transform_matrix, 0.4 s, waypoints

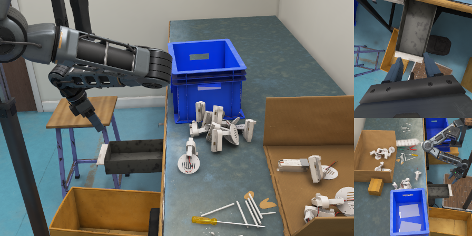R 369 335 190, 35 18 -92, 53 -85 4, 54. Camera 867 -854 881, -15 87 -48, 99 14 -5
matrix: 0.771 0.530 0.352 0.369 0.500 -0.847 0.179 0.335 0.394 0.038 -0.919 0.190; gripper: 0.054

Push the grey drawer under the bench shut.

matrix: 0.751 0.597 0.283 0.297 0.562 -0.802 0.201 0.344 0.347 0.008 -0.938 0.110
